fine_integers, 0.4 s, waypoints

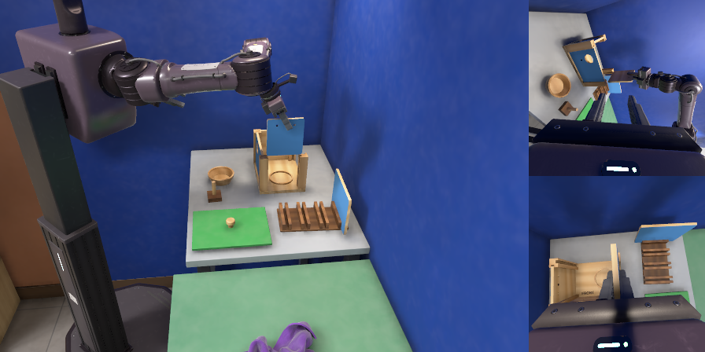R 527 -392 1137, 33 -34 -88, -71 -71 0, 9. L 377 -32 1182, 47 -83 -29, -4 -35 94, 40. Base. Camera -538 -1111 1766, 66 51 -55, 62 -79 2
52662,-39221,113711,26545,-10987,6697,883,37689,-3161,118224,18763,2884,4962,4008,0,0,0

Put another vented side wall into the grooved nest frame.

52674,-39268,104293,26607,-11033,6759,0,37738,-3170,118187,18771,2890,4956,4008,10,4,3
